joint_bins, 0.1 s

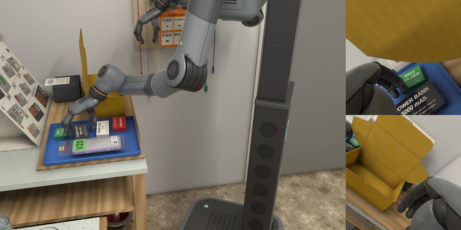R joints -9 32 -19 133 27 -73 3, 446 -173 1041, 0 1 -100, 85 52 0, 35, tips 16 21 124, 26 73 125, 6 73 124, -15 73 121. L joints 1 28 -36 86 -19 -63 89, 510 284 844, 6 4 -100, -77 -63 -7, 60, tips 17 -9 124, 27 -84 125, 6 -85 125, -16 -85 121. Torso joints 848. Base. Camera -192 1213 1490, 31 -82 -47, -94 -35 -1

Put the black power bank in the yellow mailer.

128 128 128 128 128 128 128 95 128 128 128 128 128 128 128 128 128 128 128 128 129 127 127 125 127 129 129 160 128 128 128 128 128 128 128 128 128 128 128 128 128 128 128 128
